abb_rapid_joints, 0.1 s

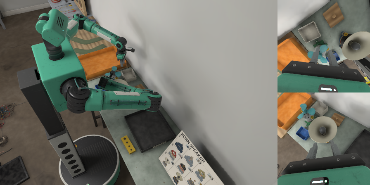R joints 72 16 -113 131 23 -73 -98, 359 70 1055, 41 43 -81, 73 -69 0, 46. L joints 79 55 -98 107 78 -75 -167, 540 290 1052, 0 0 -100, -66 -75 0, 31. Torso joints 854. Base. Camera 32 -954 2183, 31 59 -75, 88 -47 0
T_ROB_R: MoveAbsJ [72.5,16.3,-112.6,130.7,22.5,-73.5,-98.3], vmax, fine, tool0;
T_ROB_R: g_MoveTo 45.7;
T_ROB_L: MoveAbsJ [78.5,54.9,-98.4,106.9,78.0,-75.1,-167.1], vmax, fine, tool0;
T_ROB_L: g_MoveTo 31.4;
Set_torso [853.8];
Set_base [0.0,0.0,0.0];

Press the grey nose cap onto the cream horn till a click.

Stop;
